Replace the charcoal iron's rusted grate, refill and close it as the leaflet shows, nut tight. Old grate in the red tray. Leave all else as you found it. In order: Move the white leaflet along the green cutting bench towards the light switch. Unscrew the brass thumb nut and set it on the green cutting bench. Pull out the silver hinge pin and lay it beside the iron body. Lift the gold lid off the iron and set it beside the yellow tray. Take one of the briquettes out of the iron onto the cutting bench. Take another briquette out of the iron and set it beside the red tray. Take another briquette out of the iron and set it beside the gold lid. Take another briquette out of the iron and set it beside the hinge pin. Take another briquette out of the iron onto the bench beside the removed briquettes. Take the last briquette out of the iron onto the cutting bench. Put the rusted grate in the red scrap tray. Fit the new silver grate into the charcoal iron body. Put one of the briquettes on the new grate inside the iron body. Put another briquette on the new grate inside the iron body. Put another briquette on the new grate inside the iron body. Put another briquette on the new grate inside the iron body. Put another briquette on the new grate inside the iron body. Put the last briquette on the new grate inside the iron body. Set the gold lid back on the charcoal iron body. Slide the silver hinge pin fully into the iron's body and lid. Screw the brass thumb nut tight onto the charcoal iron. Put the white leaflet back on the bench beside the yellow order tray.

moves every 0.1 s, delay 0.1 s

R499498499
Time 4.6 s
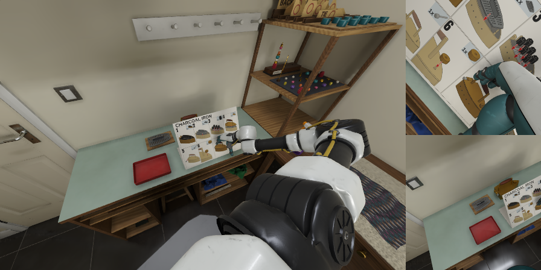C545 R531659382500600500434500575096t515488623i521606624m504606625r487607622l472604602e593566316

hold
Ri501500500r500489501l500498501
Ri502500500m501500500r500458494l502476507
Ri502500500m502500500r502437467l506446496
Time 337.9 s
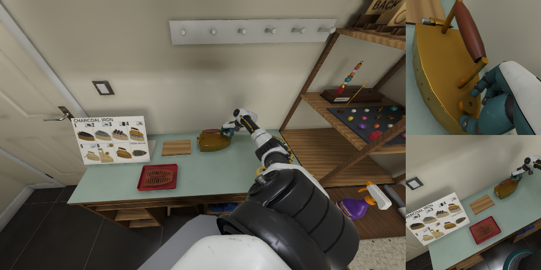C545 R538665413496600494415499553019t515524624i515571625m507544574r490540566l479540559e559596328

hold
hold
R501497497
Rt500505500i500496500
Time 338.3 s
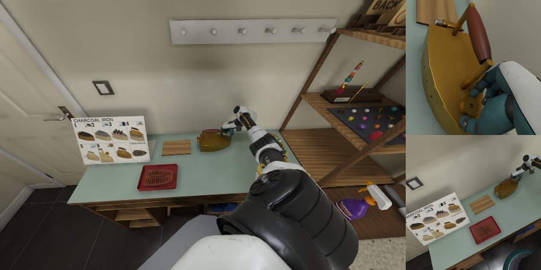C545 R538665413497600494413500549019t515524624i515571625m507544574r490540566l479540559e557595329

hold
Ri500495500
Rt501500500i500499500
Rt501508498i501493498m500500499r500500499l500500499
Rt502517495i503484495m500500497r500500497l500500498
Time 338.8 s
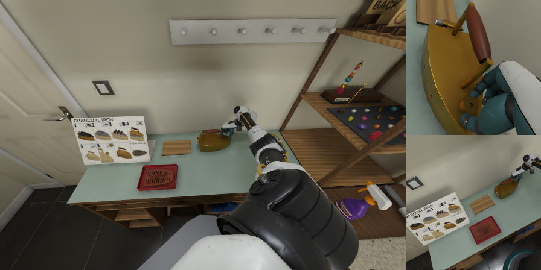C545 R538665413497600494413500549013t515528624i515566625m507544574r490540566l478540559e557595329

R500498498500503500500t502524492i503478492l501500497
R500497498499514501500t502523492i503478492m500500497r500500497
R501497497499526501500t502525491i504477491m500500497r500500497l501501498
R502497497499534501500t502524492i504478492m500500497r500500497l500500498
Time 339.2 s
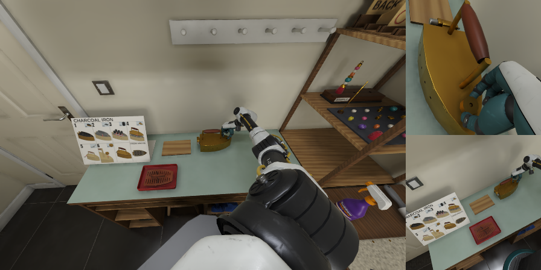C545 R538665412495600493422500562010t515530624i515564625m507544570r490540562l479540556e563597325

R502497497499536502500t503522493i504479493m500500497r500500497l500500498
R501497498499536502500t503519494i502481494m500500497r500500497l500500498
R500497498499536503500t504517495i502482494m500500497l500501498
R500497498499536503500t503514496i501484495m500500497r500501497l500501498
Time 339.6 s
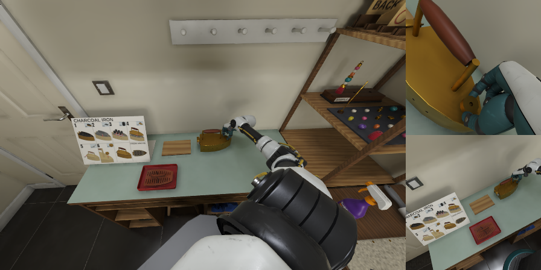C545 R538665412490599495458500591010t515530624i515565625m507544566r491540559l479540553e572600316

R500497498500537503500t503513496i502485495m500500497l500501498
R500497498500538502500t502512496i502486496m500501498
R500497497500540502500t502511497i502488497m500501498r499501499l500501499
R500497497500544503500
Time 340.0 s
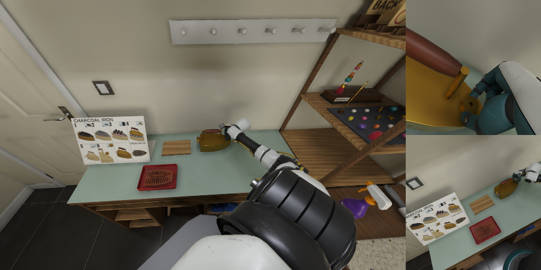C545 R538665412485599501506500600011t515530624i516566625m507545563r490541557l478542551e570606310

R500497497501546503500t502512497i502486496r499502499
R500497497502548503500
R500497497502549503500
R499497497502548502500t501511497i501488496
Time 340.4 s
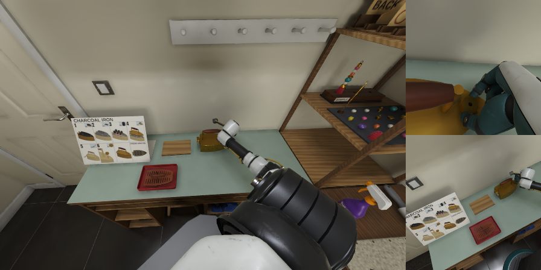C545 R538665412485598512563500578011t516529624i516565625m507545562r490543556l478542551e558614309

R499497497502548502500
R499497497502536501500i501489497
R499496498501519500500t502513497i502488497
R500496498t502513496
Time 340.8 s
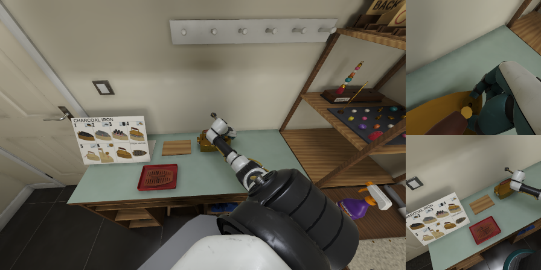C545 R539665412491597520591500541011t515529624i515565625m507545562r490543556l478542551e544616313

hold
Rt502512497i501489497
Rt501508498i500493498
R500497498501499500500t500502500i500498500
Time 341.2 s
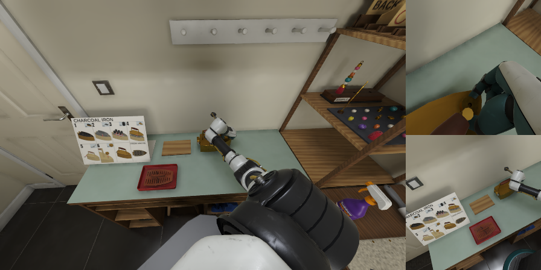C545 R538665412491598520592500540012t515529624i516565625m507545562r490543556l478542551e543616313

R501497498500493500500t500499500i500502500
R501497499499476499500t500497500i501504500
R502498500498460498500t500496500i501504500
R502499500497450498500
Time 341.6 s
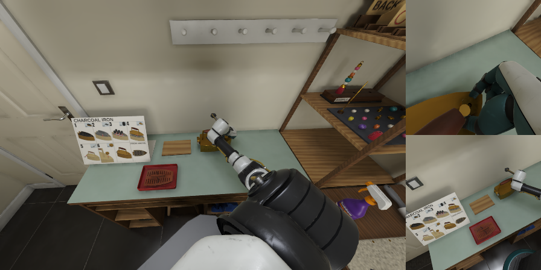C545 R539665412488598516578499563017t515525625i516569625m507545562r490543556l478542551e552616311

R501499500498447498500i500501500
R499498501498447497500t500499500i499500500m500499505r500499502l500500502
R499498501499449497500m500498507r500498506l501498505
R498497501500453497500m500498508r500499504l501497505
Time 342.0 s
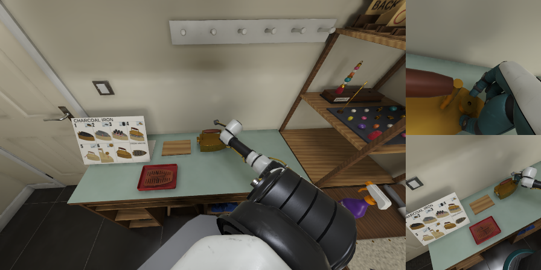C545 R538665412485599503521500598018t515524625i516570626m507544567r490542558l478541553e568608310

R499498500500458498500m499500506r501497504l501498505
R499498500501461498500m499501505r500498504l500500503
R499498500501463498500m500500502l500500502
R499498500501464498500m500500502r500500502l500500502
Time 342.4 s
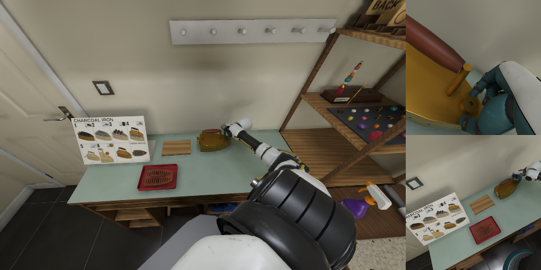C545 R538665412489599496469500595018t515524625i515570626m506543573r490539564l478540558e572601314

R498498499501464498500r500501501
R498498499501463498500r500501501
R498498499502463498500r500501501
R497498499502469499500
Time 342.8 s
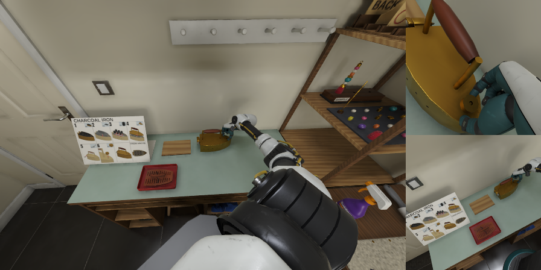C545 R539665413494600493429500571018t515524625i515570626m506543574r490540565l478539559e566598322

R497498498501481499500r500500501
hold
hold
R500497497501500500500
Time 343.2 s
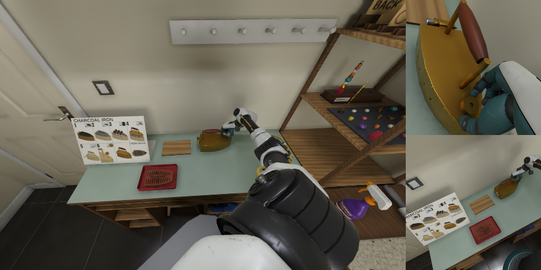C545 R538665412496600493418500558018t515524625i515570626m506543574r490540566l478539560e561596326

hold
hold
Rt500505500i500495500
Ri500494500
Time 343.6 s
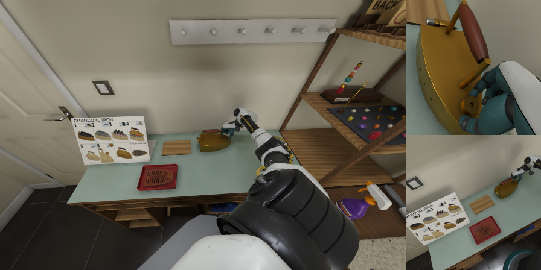C545 R538665412495600494418500558017t515525625i515569626m506543574r490540566l478539560e562596326

Rt500503500i500497500
Rt500506498i500494498m500500499r500500499
Rt501511497i501488496m500500497r500500497l501500497
Rt501514496i502485495
R500497499500502500500t502517495i503481494m500500497r500500497
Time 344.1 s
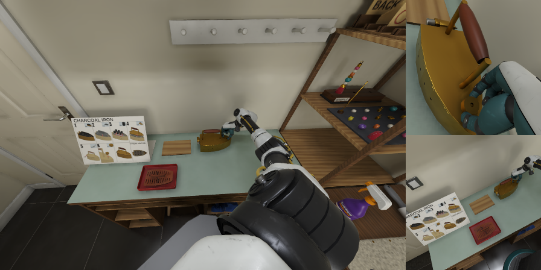C545 R538665412495600494418500558011t515529624i515566625m506543572r490540564l479540557e562597326

R501498499499513500500t502519493i503480493m500500497r500500497l501500498
R501498499498526501500t502521493i503479493m500500497r500500497l500500498
R501498499498535501500i503480493m500500497r500500497l500500498
R501498499499537502500t501520494m500500497r500500497l500500498
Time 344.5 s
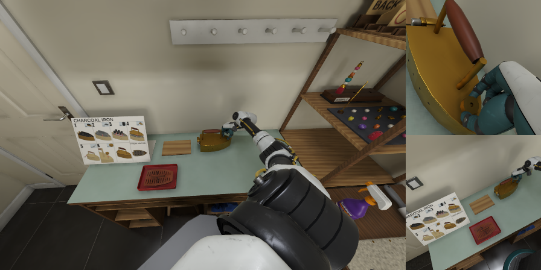C545 R538665413493600493437501577010t516530624i516565625m506543568r490540560l479540555e568598321

R500498499499536502500t501519494i503481494m500500497l500501498
R500497499500536503500t500518494m500500497r500501498l500501498
R500497499500536503500t501517495i502482495l500501498
R500498498500537503500t501516495i502484495m500501498r500501499
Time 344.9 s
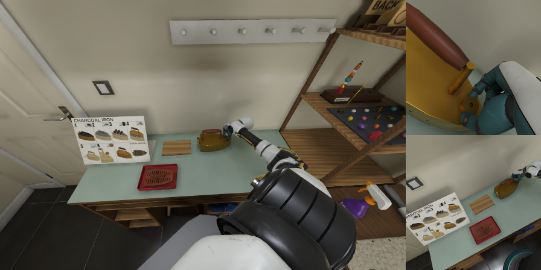C545 R538665413487599497479500598010t516529624i516565625m506543565r490540558l478541552e572603313

R500498498500540502500t501515495i501485495r500501499l500501499
R500498498500544502500t501513496i501487496m500501499l500501499
R500498497501547503500i501488496m500501499r499501499
R500498497502549503500r499501499
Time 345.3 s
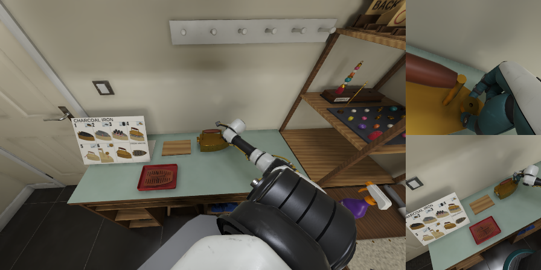C545 R538665412484599505533500594011t515529624i516565625m506545563r490541557l478542551e565610310

R500497497502537502500t501514496i501487496r499501499
R500497498501520501500t501515496i501486496r500502499
Rt502517495i502484495
hold
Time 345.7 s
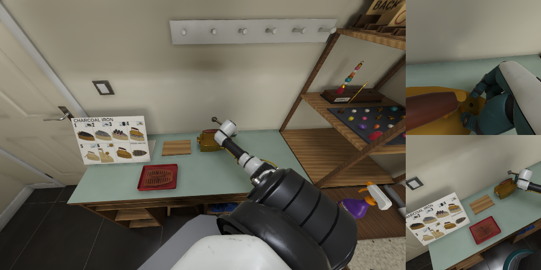C545 R538665412485598512563500578012t515529624i515565625m506545563r490543556l478542551e558614310

Rt502516495
R500497499t501522493i503479493m500500501r500500501
Rt503532486i506469486
R500497499500501500500t503533486
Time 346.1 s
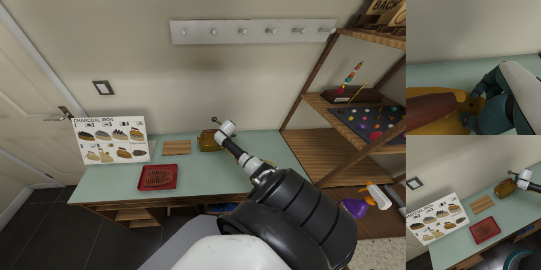C545 R538665412485598512563500578011t516529624i515564625m506545563r490543556l478542551e558614310

R500497498500508500500t503533486i506469486
R500497498501515500500t503532487r500500499
R499497498501519501500t503531488i506471488
R499497498501519501500t502529488i505472488m500500499
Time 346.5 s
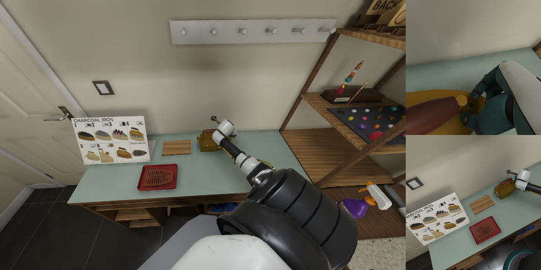C545 R538665412487598515574500567011t515529624i515564625m506545563r490543556l478542551e553615311

R499497498501519501500t502528489i505474489
R500497497501517500500t502526490i504475490
R500497498501511500500t503525491
Ri505476491
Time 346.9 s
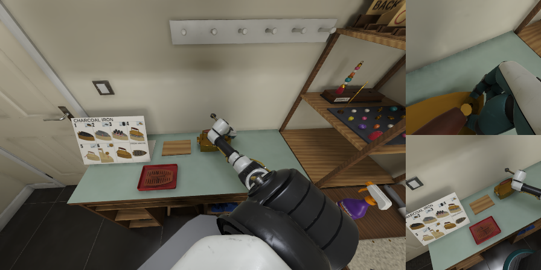C545 R538665412489598519587500550011t515529624i515564625m506545562r490543556l478542551e547616312

Rt502524491i504477491
Rt502524492
Rt502525491i503476491
hold
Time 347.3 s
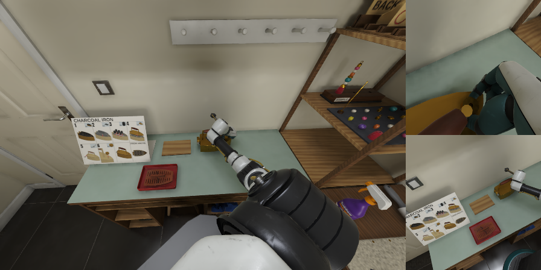C545 R538665412490598519587500549011t515529624i516564625m506545562r490543556l478542551e546616313

Rt501517495i502484495
R500497499500499500500t500504499i499495499
R500497500500494500500t499498500i498501500
R500498499499482499500t500497500i499503500
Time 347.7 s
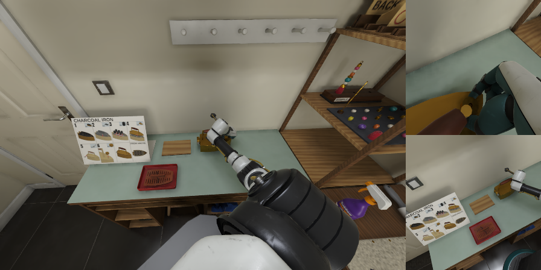C545 R538665412489598518586500551013t515527624i516565626m506545562r490543556l478542551e547616312

R501498499498470499500t500496500i499505500
R501498499498462499500
R501498500498460499500t500497500i500501500m500499502r500499502l500499501
R500498501499459498500i500500499m500499507r500498504l500498504
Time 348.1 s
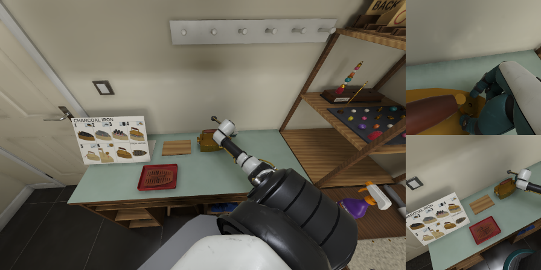C545 R538665412485598510556500583019t515524624i515570626m506545563r490543556l478542551e560613310

R499498501500464498500m500498507r500497505l501497504
R499498500500477499500i500501500m500499507r500499506l501499505
Rm500500505r500499504
R499498499500498500500m500501504r500500504l500500503
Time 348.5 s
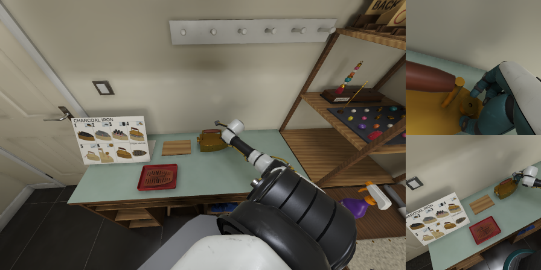C545 R538665412484599504525500597019t515523624i515570625m506543571r490540563l479539557e567609310

Rm500500502
Rm500500502r500500502l500500502
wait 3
R499499500
hold
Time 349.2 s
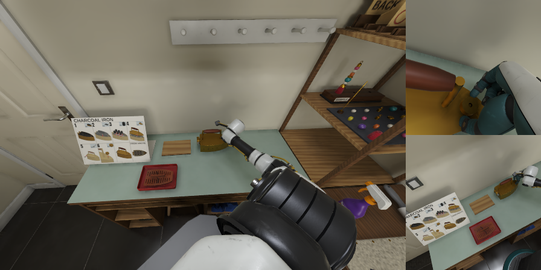C545 R538665412484599504525500597019t515523624i515571625m507543574r490540566l478539559e567609310

hold
hold
Rt500505500i500495500
hold
Ri500495500
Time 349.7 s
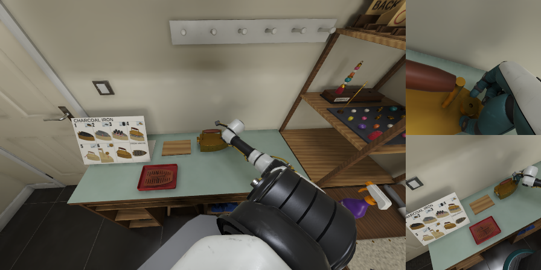C545 R538665413484599504525500597016t515525624i515568625m507543574r490540566l478539559e567609310

Rt500501500i500495500
Rt500502500i500498500
Rt501516496i502484495m500501498r500500499l501500499
Rt503530489i505472488m500500497r500500497l501500497
Rt504533486i506469485m500500497
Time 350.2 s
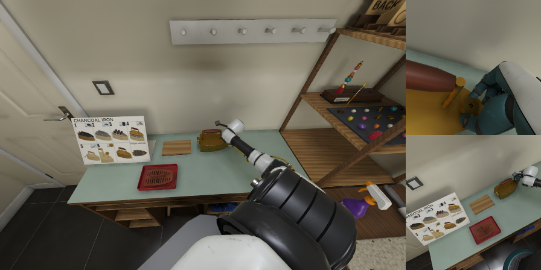C545 R538665413484599504525500597011t515528624i515564625m507544573r490540565l479539558e567609310

R500498499500502500500t504533487i506469486m500500497r500500497l501500497
R500498499500509500500t504532487m500500497r500500497
R500498499501515500500t504530488i505471487m500500497l500500498
R500498498501519501500t505528489i505473489m500500497r500500497l500500498
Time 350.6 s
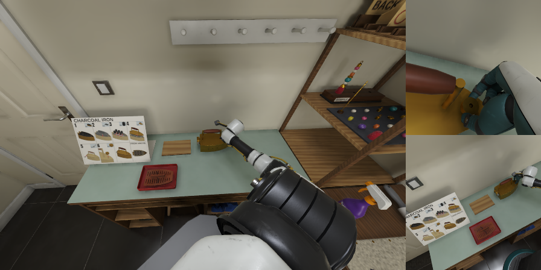C545 R538665413484599506534500594010t513529624i516563625m507544569r490540561l479539555e565610310

R500498498501520501500t505527490i503475490m500500497l500500498
R500498498500520501500t507525491i503475490m500500497r500501497l500501498
R501498498500518500500t509524492i504477491m500500497l500501498
R501498498500512500500t512522493i504478492m500500497
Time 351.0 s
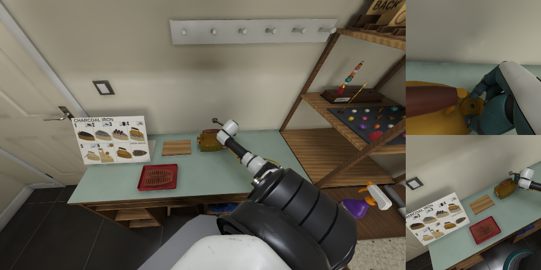C545 R538665413484598510556500583010t509529624i515564625m507544565r491541558l479540552e560613310

Ri504479492m500501498r499501499l500501499
Rt510521494i503480493
Rt509522493i502479492l500501499
Rt508521494i502480493r500501499
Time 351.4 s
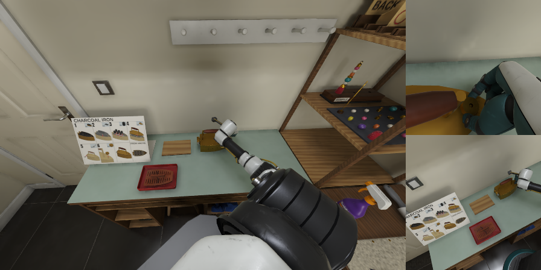C545 R538665413485598511559500580011t512528624i516564625m507545563r490541557l478541551e558614310

Rt503510498i501491498
Rt499500500i501501500r500500501l500499500
Rt500498500i501503500r500499501
Rt500496500i501505500
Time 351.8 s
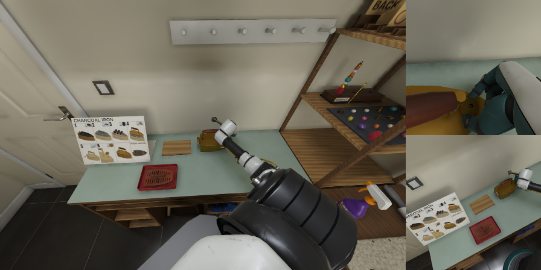C545 R538665413485598511560500580014t511526624i517566626m507545563r490541557l478541551e558614310

Rt502494500i500506500m500499504r500500502l501499503
Rt503496500i499504500m500500506r500498503
Ri498502500m500500506r500499506l501499506
Rt502500500m499500506
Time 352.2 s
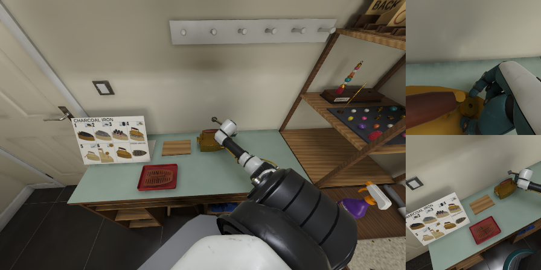C545 R538665413485598511560500580021t514522624i516571626m507544569r490540561l479540555e558614310

R499494499500498500500m499499505
R500488499500496500500r500500502l500500502
R500484499500495500500m500500502r500500502l500500502
R500484499500495500500r500500502
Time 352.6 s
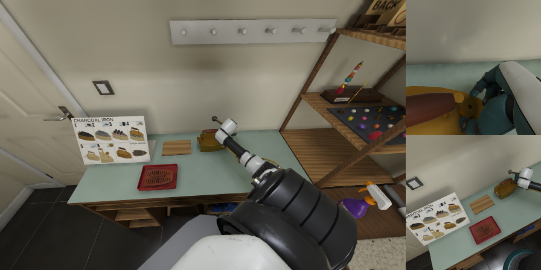C545 R538662413485598510556500583021t515522624i515572626m506543573r490540565l479539558e561612310

R499488498
hold
hold
hold
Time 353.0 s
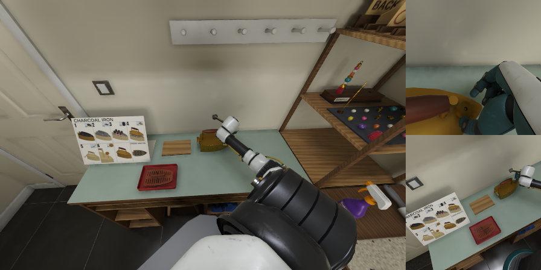C545 R538660412484598510554500584021t515522624i515571626m506543574r490540566l479539559e563611311

hold
Rt500495501i500507501m500500506
Rt500484502i500519501m499505525
Rt500473500i503526500m498530545
Rt500472497i506523498m499552543
Ri506515498m500555524
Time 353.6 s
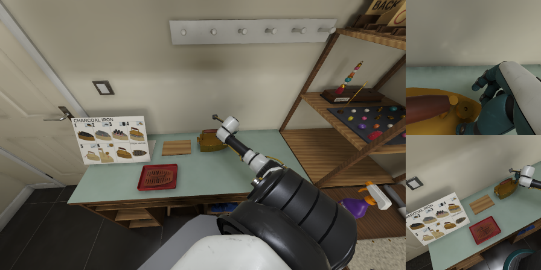C545 R538660412484598510554500584061t515501626i517595627m504559612r490540566l479539559e563611311

Ri506508498m502532505
Rm502516499
hold
hold
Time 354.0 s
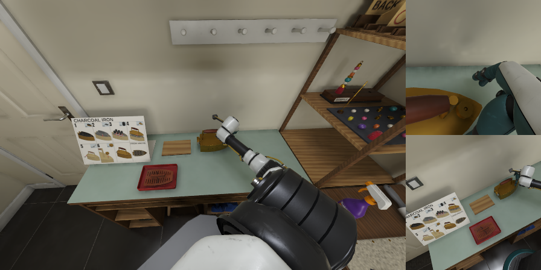C545 R538660412484598510554500584096t515488623i524603625m506604625r490540566l479539559e563611311

hold
hold
R500490497497503494500t500515502i500493500m500491500
R498480493493506488500t500518502i500489500m500488500
R488464489488511485500t500516501i500489500m500488500
